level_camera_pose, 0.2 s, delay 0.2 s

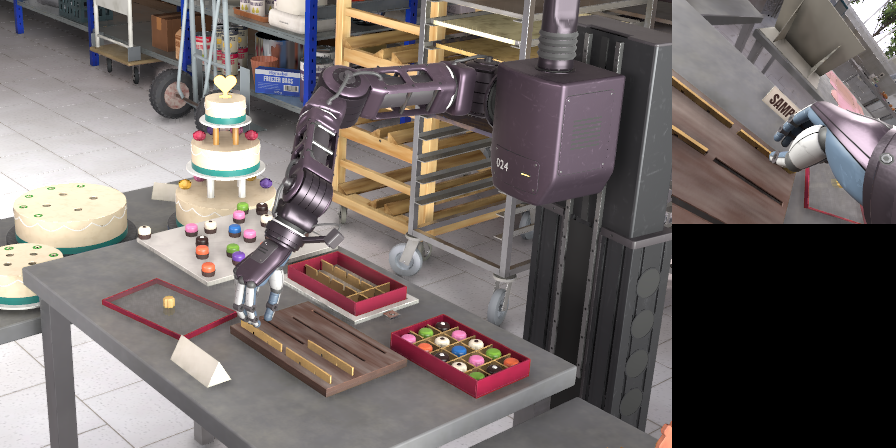R -93 775 1552, 0 100 0, -78 0 -63, 14, tips 13 26 105, 20 52 106, 6 53 106, -8 34 55, -18 33 50. Base. Camera 828, 1 37 93, 100 -3 0
R477694638500600500422500437014t500500500i500500500m500500500r500500500l500500500 B500500500

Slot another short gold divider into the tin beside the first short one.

R477698638499600499422499437014
